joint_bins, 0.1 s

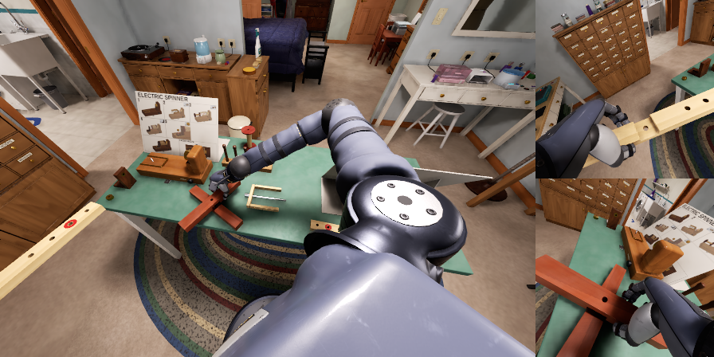R joints 79 53 -113 104 -145 36 -102, 542 -207 53, -2 15 -99, 99 14 0, 33, tips 15 22 124, 23 70 125, 6 70 125, -11 42 56, -22 42 51. L joints 78 84 -76 129 56 -71 85, 480 341 267, 12 -23 -97, -87 -50 1, 29, tips 13 -23 124, 23 -68 125, 6 -68 125, -10 -43 56, -22 -42 51. Torso joints 746. Base. Head -44 50. Camera 106 -53 653, 46 -45 -77, -69 -72 0

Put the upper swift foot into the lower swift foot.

128 128 128 127 129 125 126 50 128 128 128 128 128 128 128 128 128 128 128 128 128 128 128 128 128 128 128 128 128 128 38 128 128 128 128 128 128 128 128 128 128 128 128 128 128 128 128 128 128 128 128 128
